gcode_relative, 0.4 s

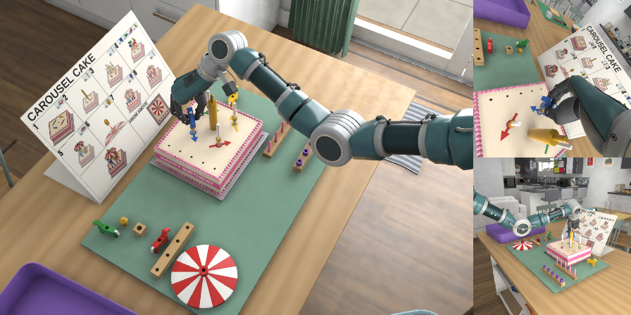R 572 -574 156, -1 1 -100, 100 7 -1, 9, tips 16 34 124, 24 58 126, 7 58 125, -10 42 56, -22 41 51. Base. Camera 595 235 1143, -10 -56 -82, -99 17 0

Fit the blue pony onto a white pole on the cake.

G91 G1 X-0.6 Y-1.0 Z-10.1 A0.0 B0.0 C0.0 S0.0
